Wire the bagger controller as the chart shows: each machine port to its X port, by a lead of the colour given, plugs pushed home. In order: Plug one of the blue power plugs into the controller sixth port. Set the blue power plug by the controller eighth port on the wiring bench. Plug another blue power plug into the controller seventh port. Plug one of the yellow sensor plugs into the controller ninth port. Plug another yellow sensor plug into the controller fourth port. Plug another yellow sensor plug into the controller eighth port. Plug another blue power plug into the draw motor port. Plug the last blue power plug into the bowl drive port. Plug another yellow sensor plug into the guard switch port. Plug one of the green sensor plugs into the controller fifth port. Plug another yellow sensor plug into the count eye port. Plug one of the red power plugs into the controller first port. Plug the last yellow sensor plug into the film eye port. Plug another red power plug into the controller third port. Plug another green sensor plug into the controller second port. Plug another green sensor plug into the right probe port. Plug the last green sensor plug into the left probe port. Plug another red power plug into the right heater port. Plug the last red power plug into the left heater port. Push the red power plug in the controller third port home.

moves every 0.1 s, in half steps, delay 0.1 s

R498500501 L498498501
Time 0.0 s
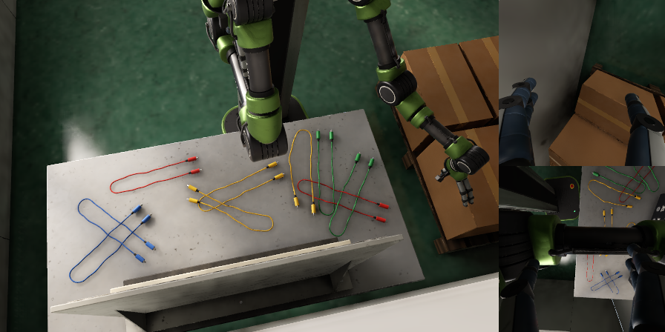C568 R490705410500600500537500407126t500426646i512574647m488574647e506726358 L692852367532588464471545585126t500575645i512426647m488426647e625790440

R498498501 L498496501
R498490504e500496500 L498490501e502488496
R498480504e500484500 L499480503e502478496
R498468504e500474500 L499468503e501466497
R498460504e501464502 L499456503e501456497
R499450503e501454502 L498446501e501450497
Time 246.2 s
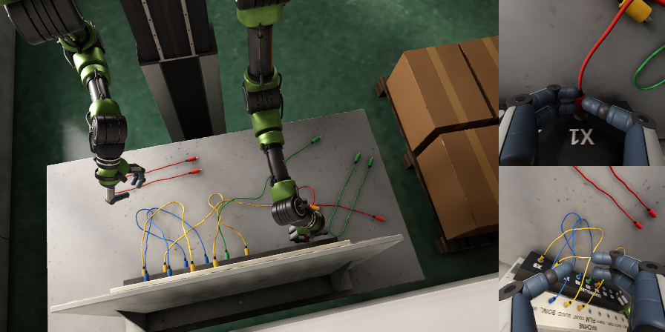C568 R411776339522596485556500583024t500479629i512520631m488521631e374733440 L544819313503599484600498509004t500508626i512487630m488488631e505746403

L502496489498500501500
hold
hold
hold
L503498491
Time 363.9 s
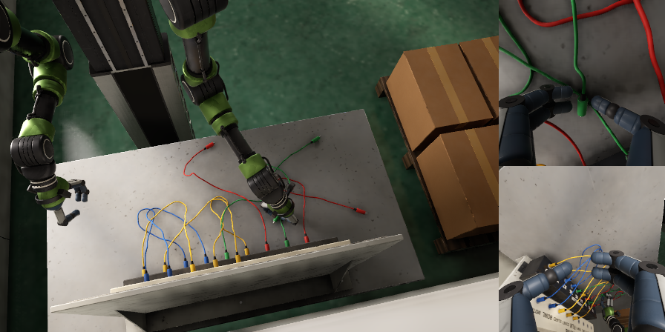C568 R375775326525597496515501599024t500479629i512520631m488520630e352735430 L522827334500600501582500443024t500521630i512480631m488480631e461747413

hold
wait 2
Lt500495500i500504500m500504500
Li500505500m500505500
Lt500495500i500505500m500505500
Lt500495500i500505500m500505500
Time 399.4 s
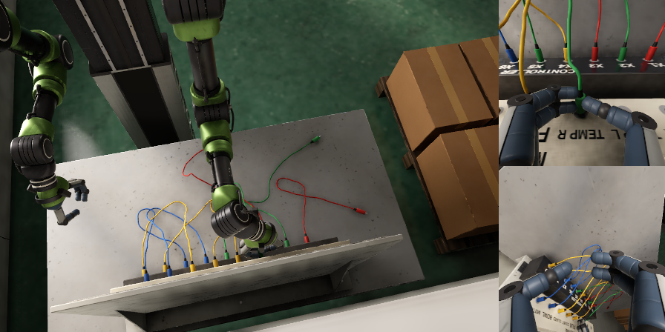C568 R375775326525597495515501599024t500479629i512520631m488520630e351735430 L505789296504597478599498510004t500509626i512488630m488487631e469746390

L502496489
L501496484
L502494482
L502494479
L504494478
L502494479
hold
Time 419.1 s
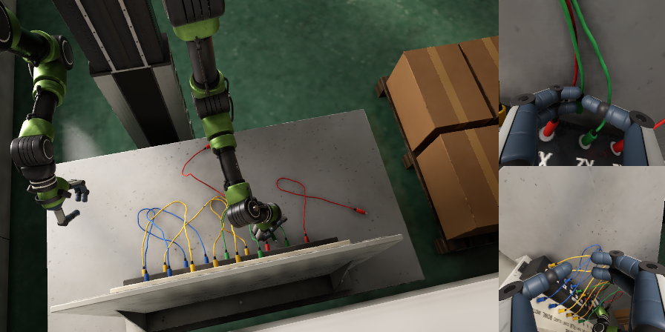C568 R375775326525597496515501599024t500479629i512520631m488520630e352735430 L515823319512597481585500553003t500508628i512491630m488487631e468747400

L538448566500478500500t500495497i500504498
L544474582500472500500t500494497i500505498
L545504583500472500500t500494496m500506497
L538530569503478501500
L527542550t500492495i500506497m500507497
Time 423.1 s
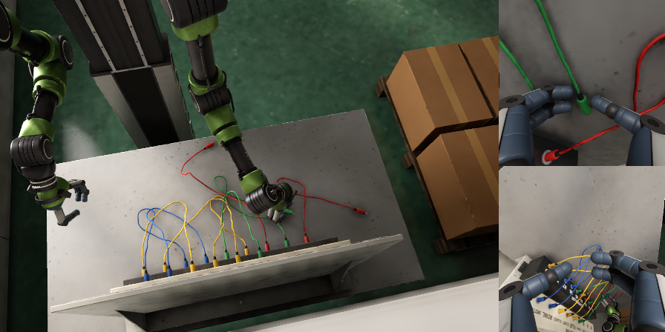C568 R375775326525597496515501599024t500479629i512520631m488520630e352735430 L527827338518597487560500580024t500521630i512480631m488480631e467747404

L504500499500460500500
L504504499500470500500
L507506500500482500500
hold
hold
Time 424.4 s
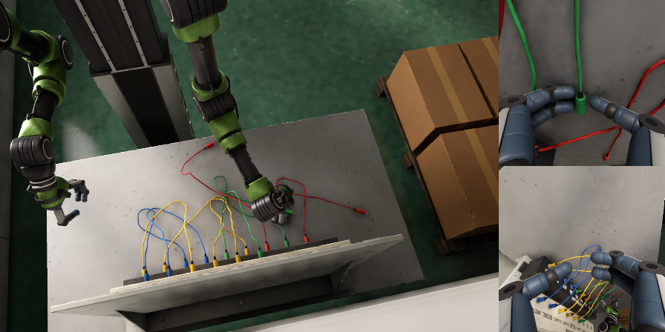C568 R375775326525597496515501599024t500479629i512520631m488520630e352735430 L528828338521597491537501593017t500517629i512483630m488483631e470747398

Lt500496501i500504501m500505500
Lt500496501i500504501m500505500
Li500504501m500505500
L500504500t500499499i500501500m500501499
Lt500495496i500502498m500504497
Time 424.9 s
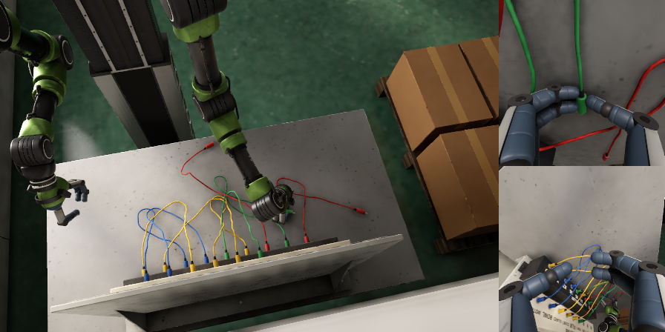C568 R375775326525597496515501599024t500479629i512520631m488520630e352735430 L528827338521597491537501593008t500513630i512488630m488489631e470747398

Lt500491494i500505497m500506496
Lt500490494i500506497m500508496
hold
hold
hold
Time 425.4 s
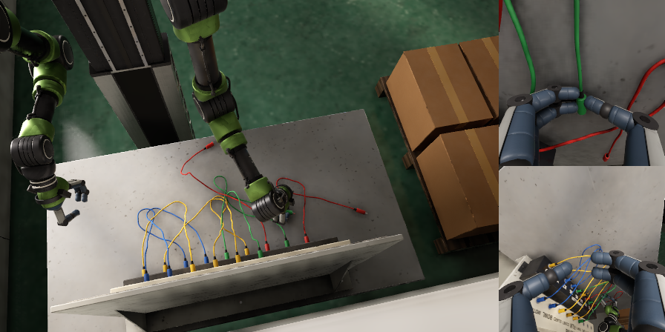C568 R375775326525597496515501599024t500479629i512520631m488520630e352735430 L529828338521597491537501593006t500511628i512489629m488488631e471747398

L498486501t500487492i500510496m500511494
L498468501500502500500t500484488i500513493m500514491
L497446499500508500500t500485490i500512494m500514492
L496434498500518500500t500490494i500510495m500511494
L492430496503530501500
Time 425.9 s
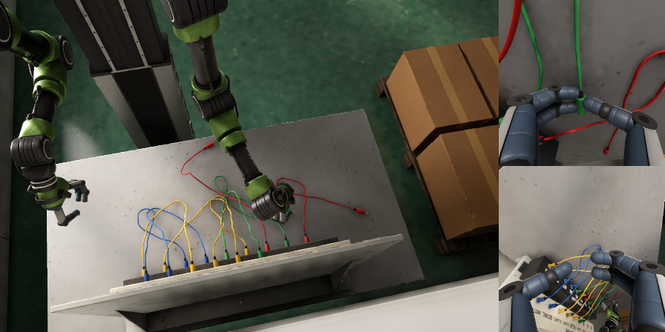C568 R375775326525597496515501599024t500479629i512520631m488520630e352735430 L528822337520597491539501592004t500509626i512488630m488488631e470747399

L492432496503540501500i500510495
L493434493503546501500
L490438492503548501500t500489493m500512493
L490438490503548501500t500490494
L488438489503548501500
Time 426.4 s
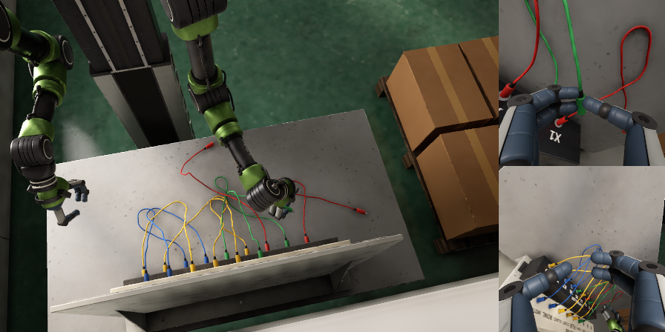C568 R375775326525597496515501599024t500479629i512520631m488520630e352735430 L527809336516598487564499577004t500509626i512488630m488488631e467747405

L488438486502550499500
L488440482500550500500
L487444477500550500500
L486444473502548499500
L486450469502548499500
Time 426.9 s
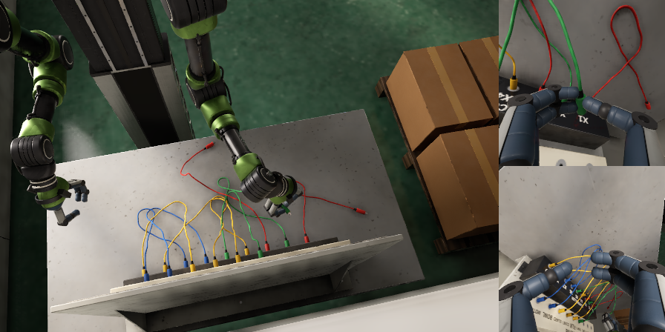C568 R375775326525597496515501599024t500479629i512520631m488520630e352735430 L524796332511598483587499549004t500509626i512488630m488488631e464747409

L486454461502548499500
L487460453502550499500
L487468446502548499500
L487474431500538500500
L487484417500528500500
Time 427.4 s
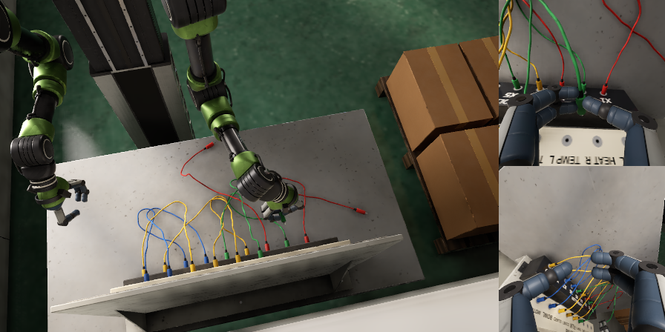C568 R375775326525597496515501599024t500479629i512520631m488520630e352735430 L521788323506598482599497517004t500509626i512488630m488488631e465747408

L491494416
L495506426
L499512442
L502516457
L503510476
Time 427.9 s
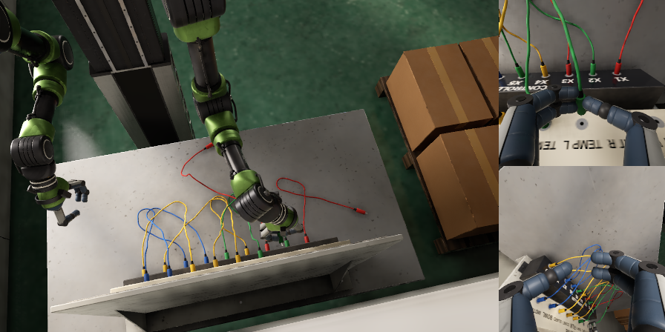C568 R375775326525597496515501599024t500479629i512520631m488520630e351735430 L520788307504598482600497508004t500509626i512488630m488488631e470747397

hold
hold
L498500501
hold
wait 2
L500498500
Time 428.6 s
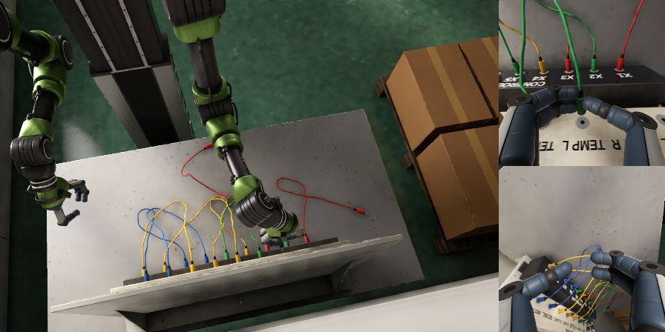C568 R375775326525597496515501599024t500479629i512520631m488520630e352735430 L520789305504598482600498508004t500509626i512488630m488488631e471747394

L501498497497502499500
L501498494
L502498492497502499500
L502498492497502499500
L502498492496502498500
L502498492
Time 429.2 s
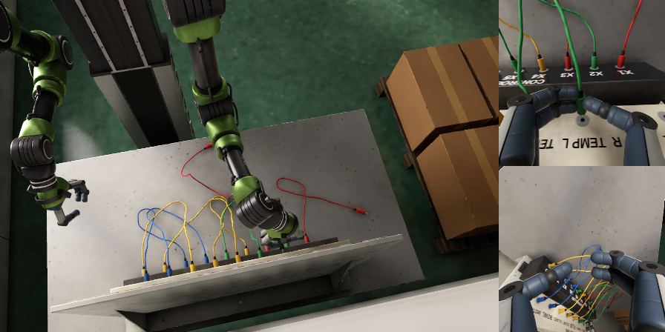C568 R375775326525597496515501599024t500479629i512520631m488520630e352735430 L520789303504598480600497507004t500509626i512488630m488488631e471746393

L500496490497500499500
L502496489
L502498489
L503498491
L502498489
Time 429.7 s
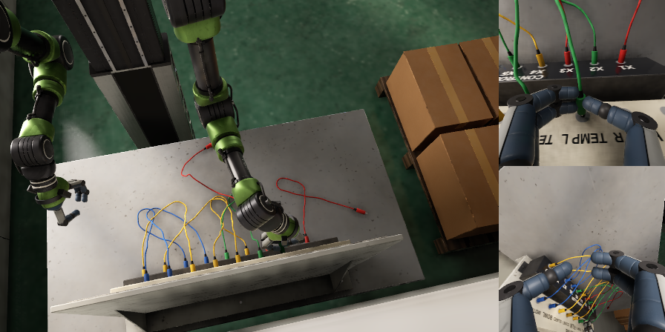C568 R375775326525597496515501599024t500479629i512520631m488520630e352735430 L521789301504598479600497506004t500509626i512488630m488489631e471746392

L502496489t500488493i500511494m500513493
L501496487t500487491i500513492m500514491
L501496487t500485489i500514491m500516490
L501496487t500485490
hold
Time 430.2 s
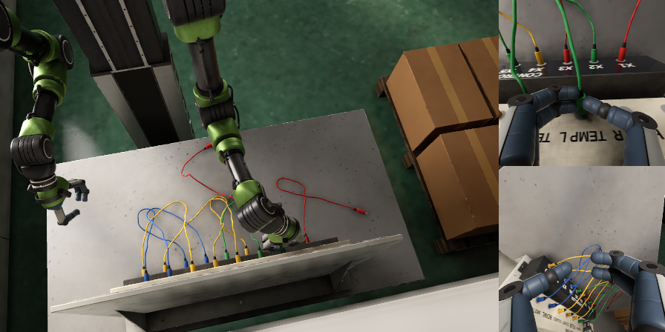C568 R375775326525597496515501599024t500479629i512520631m488520630e352735430 L521789300504598479600497507004t500509626i512488630m488488631e472746390

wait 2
L500494486
L501492480
L501492477
L502492474
L501492477
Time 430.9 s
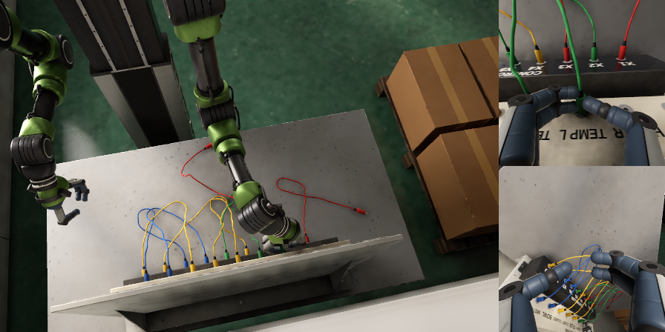C568 R375775327525597495515501599024t500479629i512520631m488520630e352735430 L522789298504598479600497507004t500509626i512488630m488488631e472746389

hold
hold
hold
L499494491i500514492
L497494502t500488492i500511493m500513491
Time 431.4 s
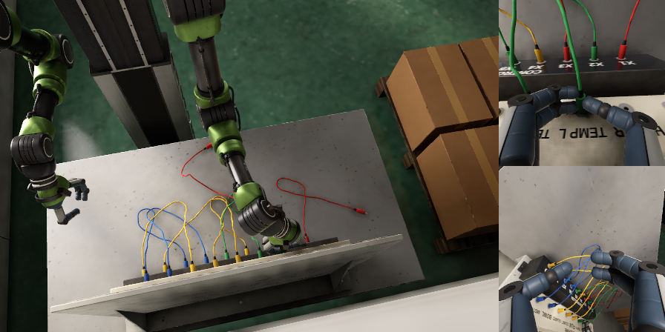C568 R375774327525597495515501599024t500479629i512520631m488520630e351735430 L522789298504598480600497507004t500509626i512488630m488488631e473746388

L496494505t500499498i500502497m500503496
Lt500509502i500494500m500494498
Lt500511503i500492501m500491499
L498494504t500512504i500491502m500491501
L499480516t500506502i500495501m500495501
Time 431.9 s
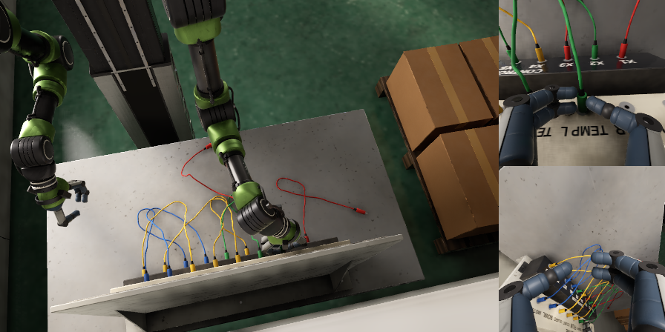C568 R375775326525597496515500599024t500479629i512520631m488520630e352735430 L521788298504598479600497506015t500516628i512484630m488485630e472746390

L504464527t500502500i500498500
L521452544500494500500t500499500
L544450557500486500500
L571468565498474501500
L595490564498462501500
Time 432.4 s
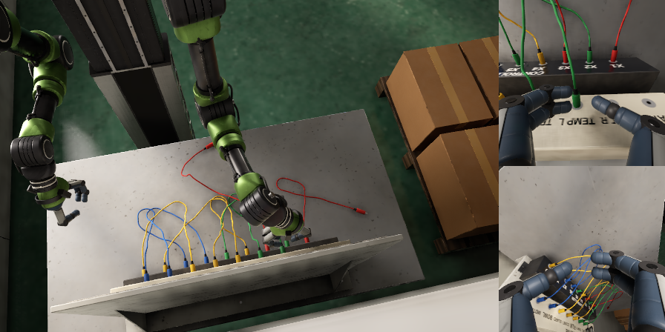C568 R375775326525597496515501599024t500479629i512520631m488520630e352735430 L524781304505598479600497509025t500521630i512480631m488480630e472746392

L608508562498454501500
L614516560500452500500
L614518560500450500500
L614518560500450500500
L613516558498450501500
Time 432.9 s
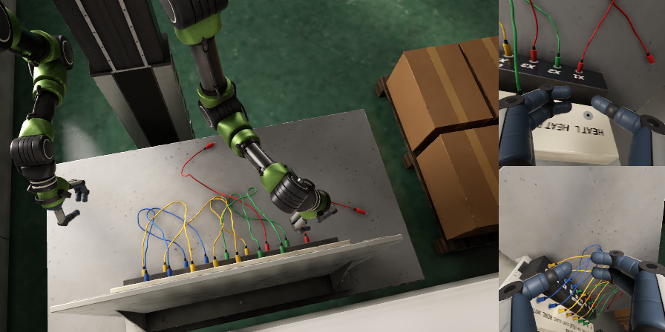C568 R375775326525597496515501599024t500479629i512520631m488520630e352735430 L546782317510597480592499539024t500521630i512480630m488480630e476746391

L613518558498450501500
L613518558500450500500
L613518558499450498500
L613520558499450498500
L607526557499450498500
